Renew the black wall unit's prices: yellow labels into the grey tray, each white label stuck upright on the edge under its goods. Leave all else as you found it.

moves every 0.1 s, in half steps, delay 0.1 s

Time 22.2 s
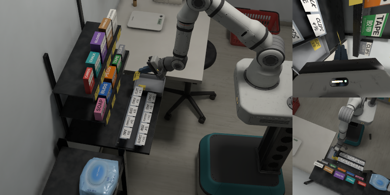C549 R490827577420556523446417514000e552703561

R506520518492494461500
R506524518492496461500
R504526517494498462500
R503532515498500463500
R501538513496500460500
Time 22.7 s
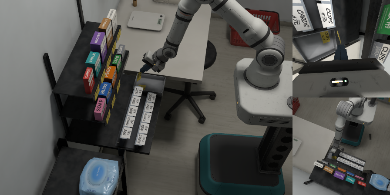C549 R491832582443581515421441516000e556698565

R498540510492498461500
R495540505491498467500
R497540505492500470500
R497536505493500474500
R497530505494500480500
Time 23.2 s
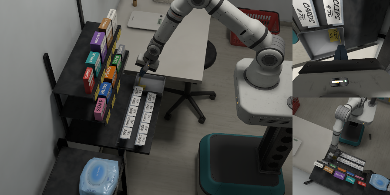C549 R490843584471595509406469518000e551706567

R497520503494500489500
R498512502495500493500
R500504500
hold
hold
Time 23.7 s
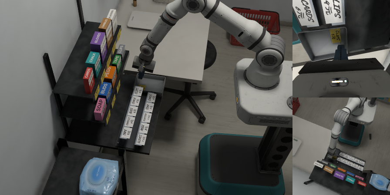C549 R489848585481598505404481519000e548712569

hold
hold
R502522500500502498500
R506544499499502496500
R521544497498502491500
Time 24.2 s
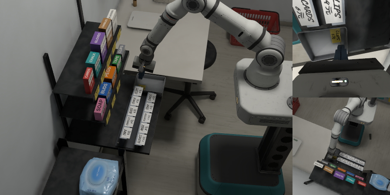C549 R490849585482598505404481519000e547713569

R536528494496502489500
R541518493495500485500
R536520494496500481500
R524524495495500476500
R515524495495500474500
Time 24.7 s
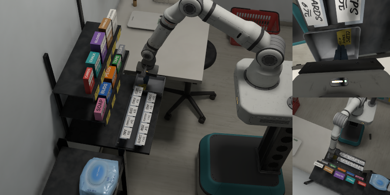C549 R497857584493600502402493520000e545718570

R508524500496500481500
R504522501499500487522
R504516499
R508514500
R511512498
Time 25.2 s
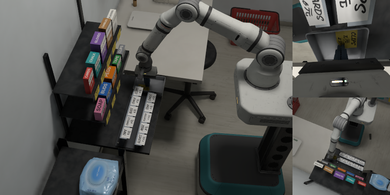C549 R499862583508600499402508520004e542725570

R513502497
hold
R504502499
hold
hold
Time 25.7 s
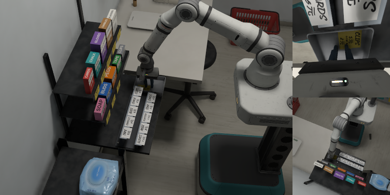C549 R501863583508600499402508520022e542725570

R502490500502500511500
R502476500503500523500
R500458500507500532500
R500448498511500533508
R501446496511500533500
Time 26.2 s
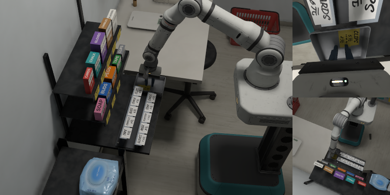C549 R502858583494600502402494521022e545717570

R502450492507498532515
R504452493510498531500
R500452490509500533510
R498454483508500537500
R493456476504498538503
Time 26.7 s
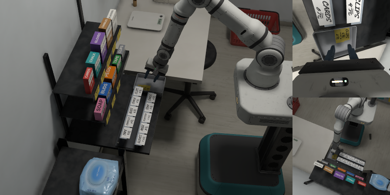C549 R502845581465593511409464518042e553703567

R490460473502496537500
R488462471504496538500
R487466466506498538500
R483468464506500536503
R482470461506500536500
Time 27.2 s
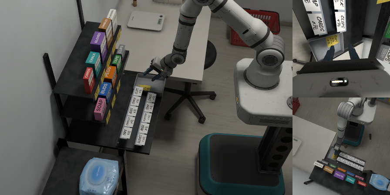C549 R500835574436575514426434514045e555699562

R480472461506500538500
R479476456506498538500
R475476454506498538500
R475478454506500538500
R475478456506500538500
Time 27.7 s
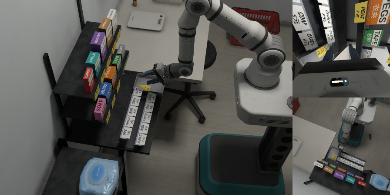C549 R495828563415549517451413509048e548706554

R475478458508500537500
R472480459508500537500
R470482461506500538500
R469484464506500538500
R460492477506500538500
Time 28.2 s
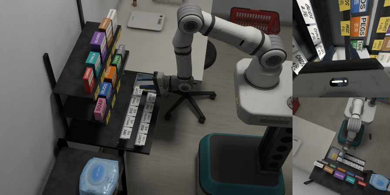C549 R488822552403517519483402503048e540720542

R447500490508500537500
R445506500506500530500
R454504506504500519500
R468500507502500511500
R478500505501500506500
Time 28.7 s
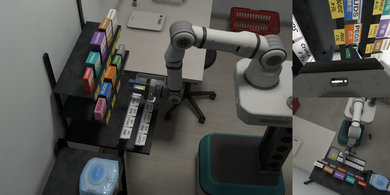C549 R475822549402489519511401498048e534736539

R487502501
hold
hold
R483500504
R463500508
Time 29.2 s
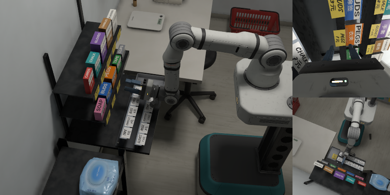C549 R472822550403486519514401498048e534738540

R459500509502500502500
R466498507
R476496505500500500500
R487492503
R500492500
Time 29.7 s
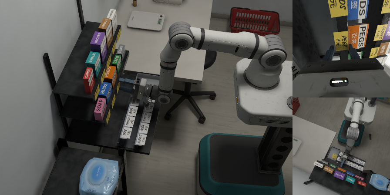C549 R463822552403485519515401497048e534739542

R507492497
R511492496
R513494499500500500490
R513494499
R511496498500500500478
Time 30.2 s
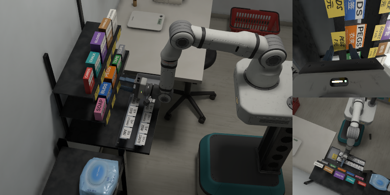C549 R465820551403486519514401498048e534737541

R507500497
R502506498500500500478
R500510500
R500512502
R498514502
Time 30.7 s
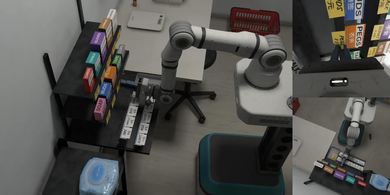C549 R466821551403486519514401498014e534738541

R498514502500500500486
R498510500
R500506500
hold
hold
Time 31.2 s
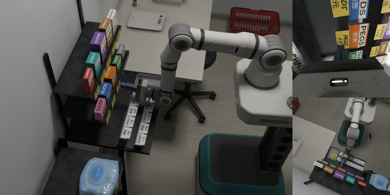C549 R466824551403485519515401498000e533740541

R500502500502504498500
R500502500502510498500
R500502498500518498500
R500502498500522498500
R500502498502522498500
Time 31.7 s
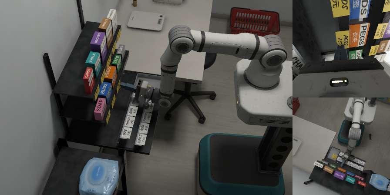C549 R466824551405486528514401497000e533741537

R500502498502516500500
R502502498500508500500
R505502497500502498500
R508502493
R510502492
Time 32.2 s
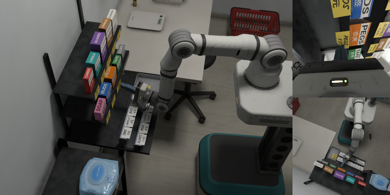C549 R467824551408485537514401495000e534741531

R506502493
R502500498
hold
hold
R505500497
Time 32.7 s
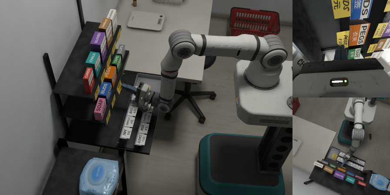C549 R468824550408486537513401495000e534741531

R510500494
R514500491500498500500
R518498492
R522498495496498491500
R527498498494498482500
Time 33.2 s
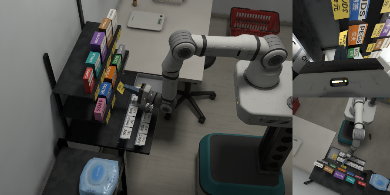C549 R471824548408486536513401495000e534740529

R534496505490498473500
R538500513487498466500
R538500521486496462500
R539502527488496462500
R537504535488496462500
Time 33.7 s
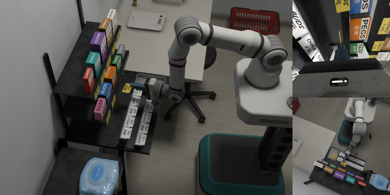C549 R480824551407516533485401506000e539724532

R534506540488494462500
R531508546488494462500
R530508550488494462500
R530510552488492462500
R529512554490492461500
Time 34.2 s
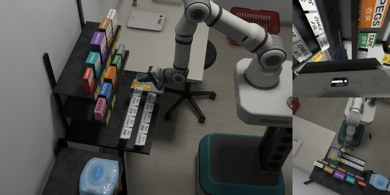C549 R489826562417549525453413514000e547707546

R527514553490494461500
R524516548490494461500
R521522544490494461500
R518526541492496461500
R515528536494498462500
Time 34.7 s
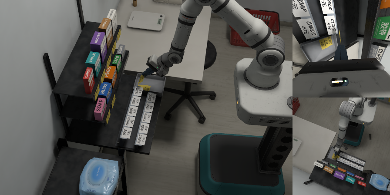C549 R495831575437577515425436517000e556697560

R512530531496500462500
R507524522498500471500
R502518511498500479500
R501514504497500485500
R503514507497500487500
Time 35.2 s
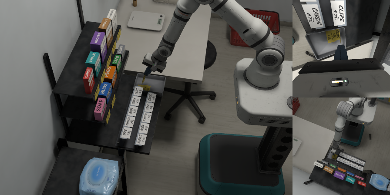C549 R497837581459591512411458519000e556699565

R504514511499500487500
R501514506496498489500
R496516499494498489500
R496518501495500487500
R500518508497500485500
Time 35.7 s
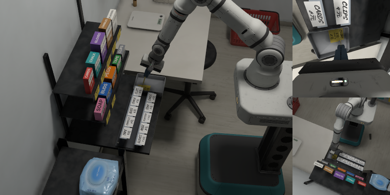C549 R497841582470595508407469519000e554702566

R502518511498500483500
R500518508498500483500
R497520503495500485500
R498520502495500487500
R498512502496500491500
